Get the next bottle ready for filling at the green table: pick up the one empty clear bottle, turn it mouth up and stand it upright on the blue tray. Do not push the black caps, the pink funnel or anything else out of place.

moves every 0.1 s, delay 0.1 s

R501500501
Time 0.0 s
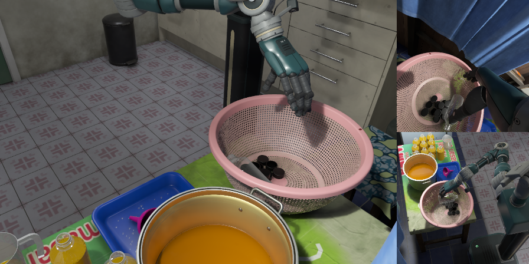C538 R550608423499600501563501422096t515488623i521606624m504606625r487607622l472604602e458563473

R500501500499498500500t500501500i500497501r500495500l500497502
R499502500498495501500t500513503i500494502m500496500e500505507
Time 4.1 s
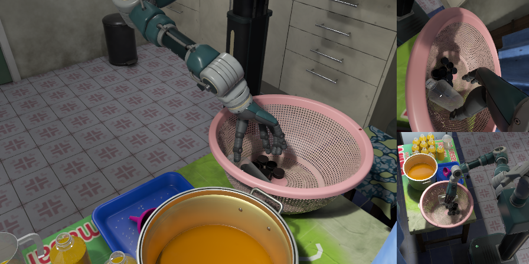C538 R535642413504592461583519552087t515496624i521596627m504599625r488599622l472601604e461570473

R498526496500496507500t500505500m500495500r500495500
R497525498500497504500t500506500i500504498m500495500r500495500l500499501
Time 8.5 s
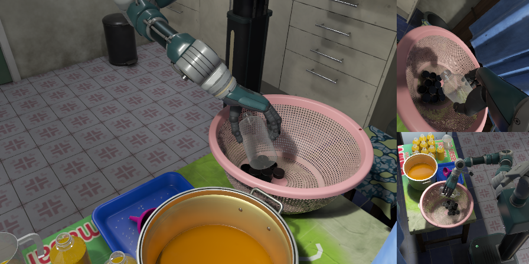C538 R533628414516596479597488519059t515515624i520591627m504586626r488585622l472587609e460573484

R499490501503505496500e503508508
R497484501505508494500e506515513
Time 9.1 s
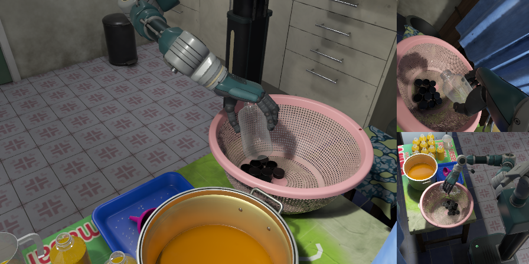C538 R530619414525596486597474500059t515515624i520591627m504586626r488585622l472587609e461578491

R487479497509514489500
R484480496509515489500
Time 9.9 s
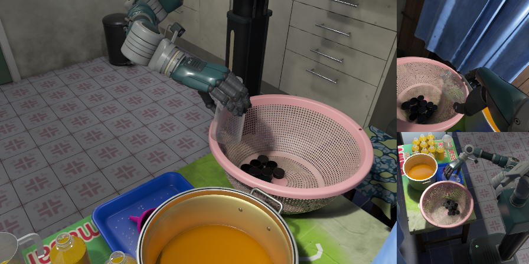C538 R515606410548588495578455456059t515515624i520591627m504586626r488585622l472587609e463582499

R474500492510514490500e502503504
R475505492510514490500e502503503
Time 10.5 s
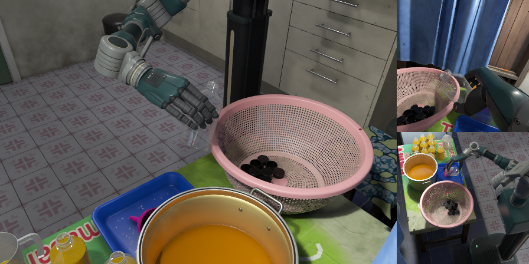C538 R500609405565576496550454427059t515515624i520591627m504586626r488585622l472587609e466586503

R482523495511514490500
R482526496511514490500
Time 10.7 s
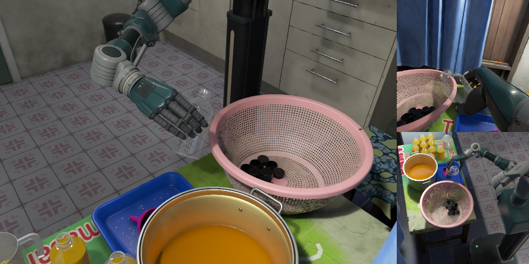C538 R496613404570572495539456419059t515515624i520591627m504586626r488585622l472587609e467588503

R482529497511514491500
R483530497510514491500e506508499
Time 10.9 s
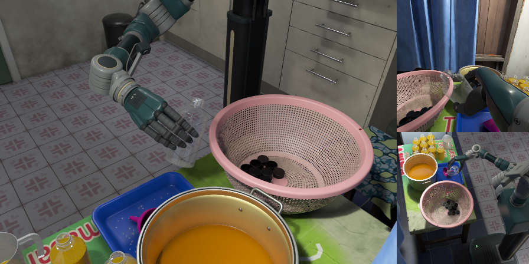C538 R492620403575566493525462411059t515515624i520591627m504586626r488585622l472587609e469591504

R484531497510514490500e506508498
R485531498511514490500
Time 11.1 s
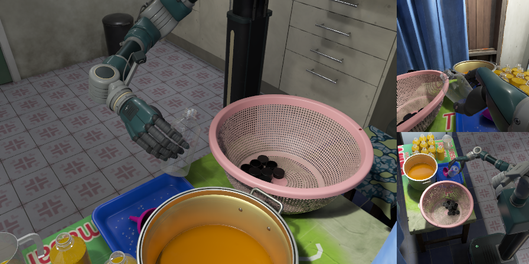C538 R489625402578562491517466408059t515515624i520591627m504586626r488585622l472587609e470591504

R486531498511514490500
R487529498510513491500
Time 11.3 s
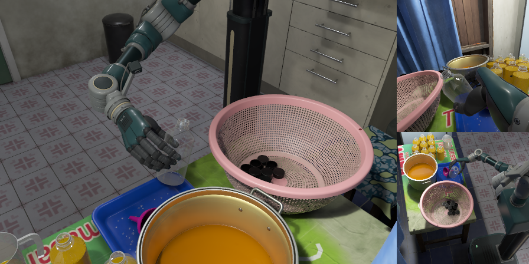C538 R486631402581557488505473404059t515515624i520591627m504586626r488585622l472587609e471593504

R488529498510513491500
R489527499510512491500
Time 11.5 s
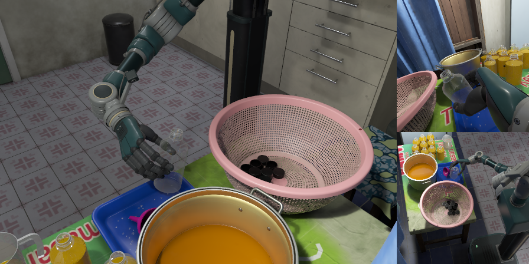C538 R484637401584552485495480402059t515515624i520591627m504586626r488585622l472587609e473595504

R491525500509512492500
R494521500507510493500
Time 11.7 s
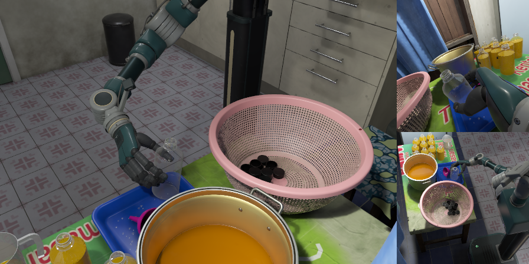C538 R481642400586548481486487402059t515515624i520591627m504586626r488585622l472587609e475597503

R497518500506508495500
R499514499504505497500
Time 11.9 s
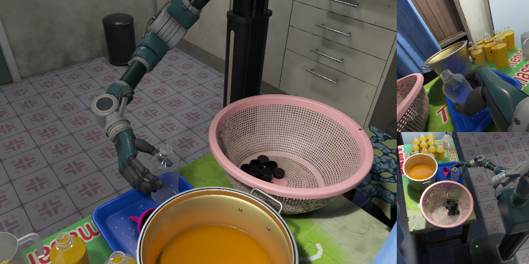C538 R480646400587545478478493403059t515515624i520591627m504586626r488585622l472587609e476598503

R500511499503503498500
R501506499
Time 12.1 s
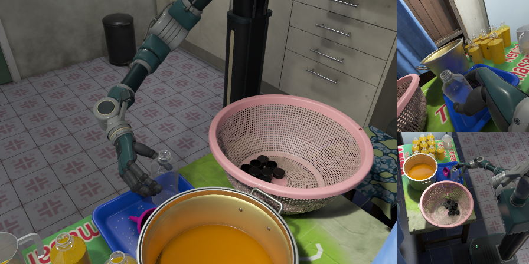C538 R480649400587544476475496403059t515515624i520591627m504586626r488585622l472587609e477599502

R501502500501501500500
R501500500
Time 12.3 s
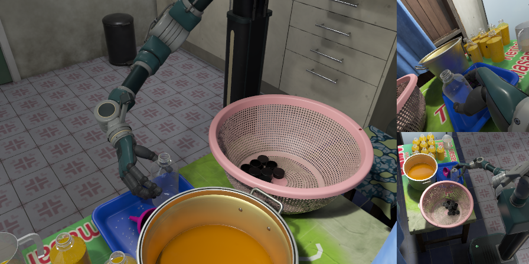C538 R480650400587543476474497403059t515515624i520591627m504586626r488585622l472587609e478600502

hold
hold
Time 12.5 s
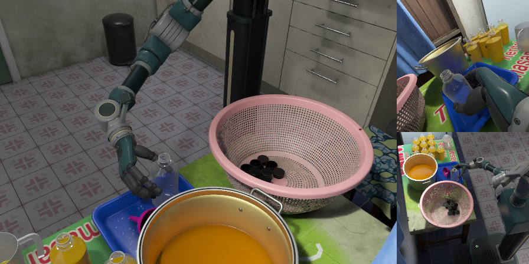C538 R480651400587544476474498403059t515515624i520591627m504586626r488585622l472587609e478600502

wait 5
R502500500499500499500
R503501501498500496500
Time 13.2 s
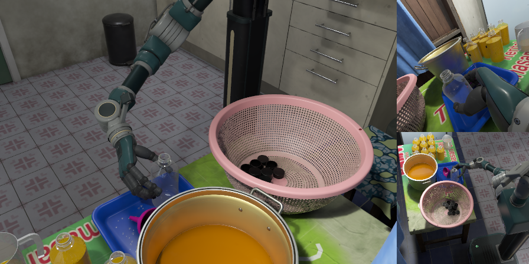C538 R480651400587544476474497403059t515515624i520591627m504586626r488585622l472587609e478600502

R503503501498500496500
R502504501
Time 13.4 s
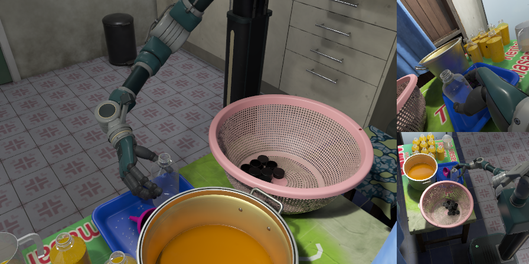C538 R480651400588540475474497403059t515515624i520591627m504586626r488585622l472587609e479601501

R502505500
R501506500
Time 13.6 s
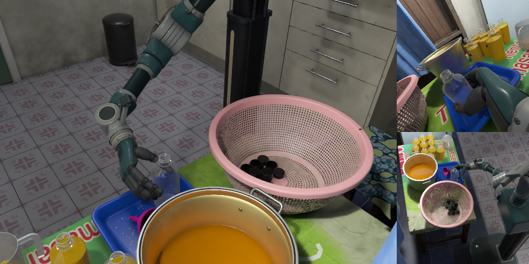C538 R480652400588539475474496403059t515515624i520591627m504586626r488585622l472587609e480602500

R501506500
R501499500t497511498i500499500m501489498r500499500
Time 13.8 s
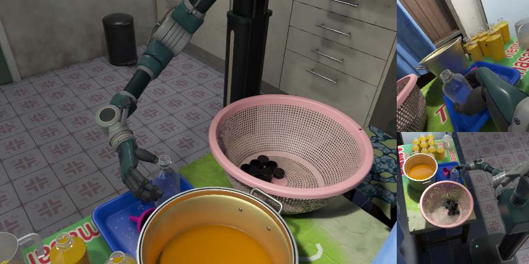C538 R480653400588539475474496404059t516515624i520591627m504586626r488585622l472587609e480602500

hold
hold
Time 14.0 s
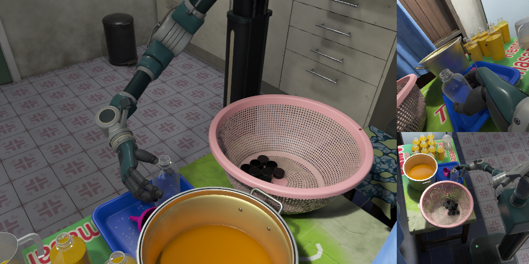C538 R480653400588539475474496403059t516514624i520591627m505586626r488585622l472587609e480602499

hold
hold
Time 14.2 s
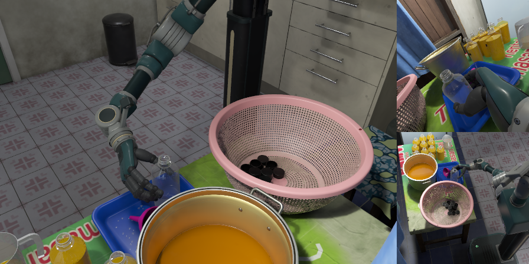C538 R480653400588540475474496403059t515514624i520590627m505586626r488585622l472587609e480602500

hold
R500500501t499510499m500491499
Rt500504500m500496500
R500500501t500499500m500501500
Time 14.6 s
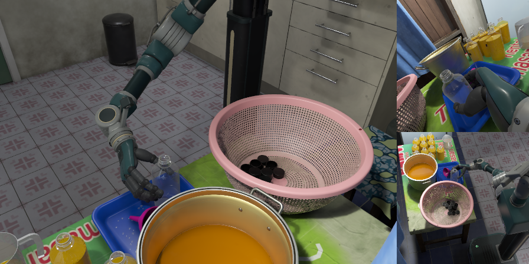C538 R480653400588539475474496403059t515514624i520590627m505586626r488585622l472587609e480602500

Rt500499500i500501500r500501500l500501500
Rt499498500i500503500m500501500r500503500l500502500
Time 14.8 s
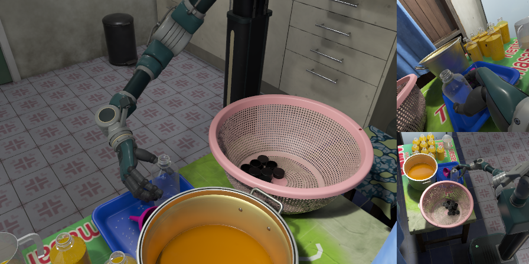C538 R480653400588539475474496403060t515513624i520590627m505587626r488585622l472587609e480602500

Rt499498500i500504500m500502500r500504500l500503500
R501499500t499495500i500505500m500504500r500506500l500505499
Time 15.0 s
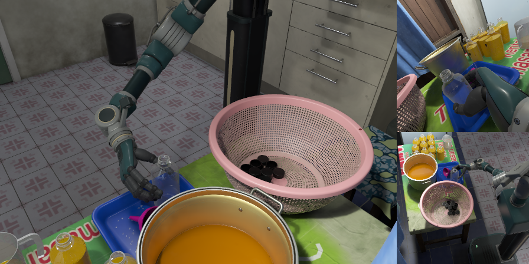C538 R480653400588540475474496403063t515512624i520592627m505588626r488586622l472589609e480602500

R500499500t500486500i500509498m500508499r500510500l500508497
R497496501i500509498
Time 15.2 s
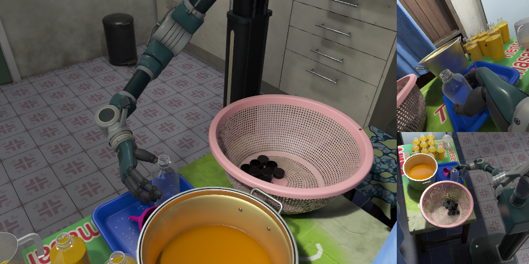C538 R480653400588540475474496403069t514509624i520596627m505591626r488590622l472592608e480602500

R492493503
R482488506i500502500m499501500
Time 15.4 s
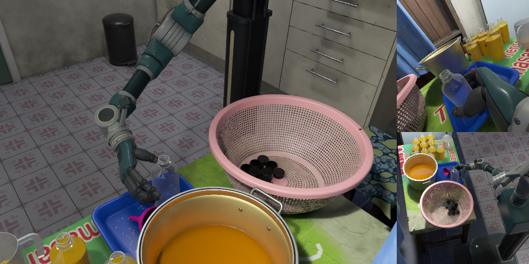C538 R479652400588539475474496403082t515501624i520601625m505595625r488596622l472595607e480602500

R473483509i500498501
R466477511i500496500
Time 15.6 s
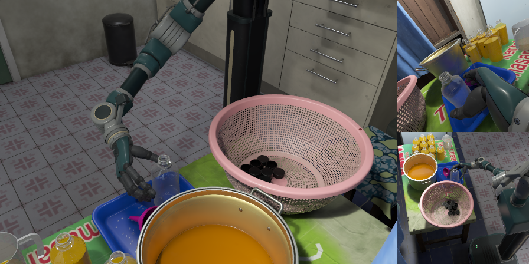C538 R475649402588540475474496404087t515498624i521603625m504596625r488597622l472596607e477599500

R463473511i501496500
R463472511i501496500
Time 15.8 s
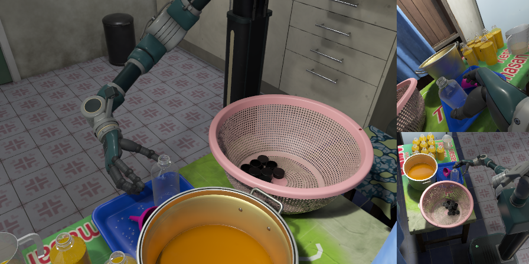C538 R467645404588540475474496404085t515498624i520600626m504596625r488597622l472596607e474596500

R467473510i500497500
R476479508i500498500
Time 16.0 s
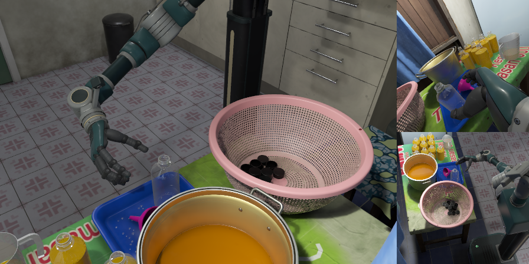C538 R461640405588540475474496404085t515498624i521598625m504596625r488597622l472596607e472594500

R485485505
R493492502
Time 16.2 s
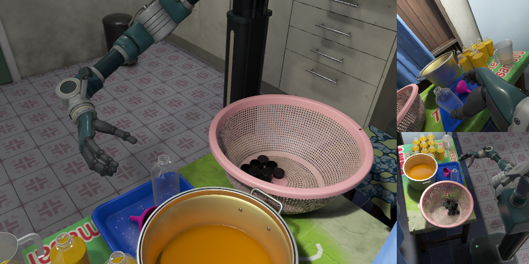C538 R455636407588540475474496404084t515498624i521596625m504596625r488597622l472596607e469591500

hold
R501499501
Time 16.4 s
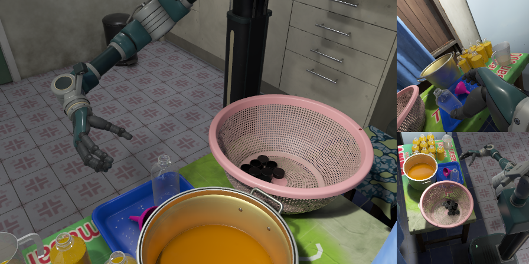C538 R453634407588540475474496404084t515498624i521596625m504596625r488597622l472596606e469590499

hold
hold
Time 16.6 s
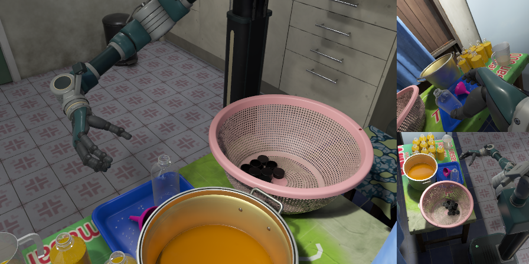C538 R453634408588539475474496403084t515498624i521596625m504596625r488597622l472596606e468590499

hold
hold
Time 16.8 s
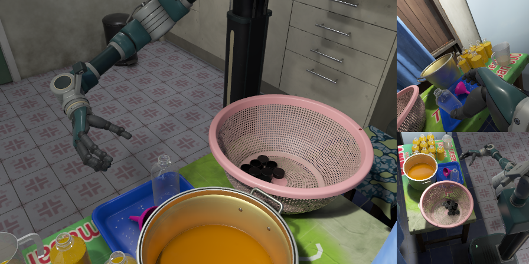C538 R453634408588539475474496403084t515498624i521596625m504596625r488597622l472596606e468590499

hold
hold
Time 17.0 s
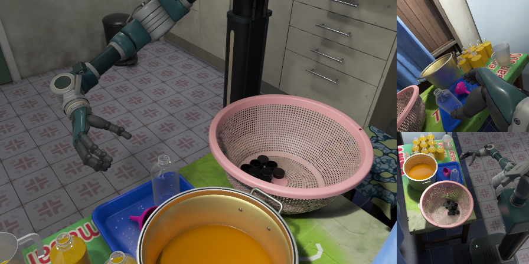C538 R453634408588539475474496403084t515498624i521596625m504596625r488597622l472596606e468590499

hold
hold
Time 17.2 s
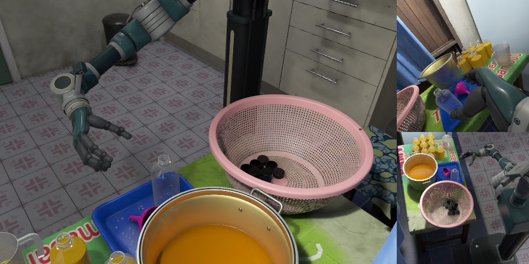C538 R453634408588539475474496403084t515498624i521596625m504596625r488597622l472596606e468590499

hold
hold
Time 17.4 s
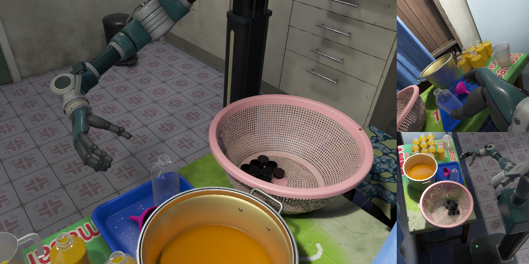C538 R453634408588539475474496403084t515498624i521596625m504596625r488597622l472596606e468590499

done
